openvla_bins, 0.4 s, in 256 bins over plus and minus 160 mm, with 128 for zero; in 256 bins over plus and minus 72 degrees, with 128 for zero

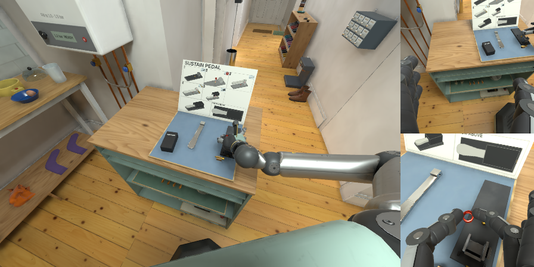R 127 13 701, -9 -26 96, 99 -13 6, 11, tips 0 -14 144, 23 87 141, 0 14 146, -23 86 142. L -479 53 264, 36 -26 90, 88 41 -24, 126, tips 0 76 145, 23 -74 147, 0 -74 147, -23 -74 147. Head -11 48. Camera 628, 0 -67 -75

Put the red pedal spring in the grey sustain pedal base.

148 131 143 114 151 155 0 128 128 128 128 128 128 128 128 128 128 128 128 128 128 128 128 128 128 255 128 128 128 128 128 128 128 128 128 128 128 128 128 128
